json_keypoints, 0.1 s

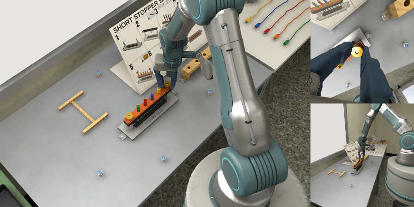R 506 -162 99, 0 0 -100, -70 -71 0, 25. Camera -98 416 1187, 43 -36 -82, -64 -77 0
{"arm": {"points": [505.4, -162.3, 219.1, 521.4, -146.4, 99.1, 489.8, -178.2, 99.1]}}

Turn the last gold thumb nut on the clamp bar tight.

{"arm": {"points": [503.0, -157.3, 218.8, 519.0, -150.3, 98.8, 487.0, -164.1, 98.8]}}
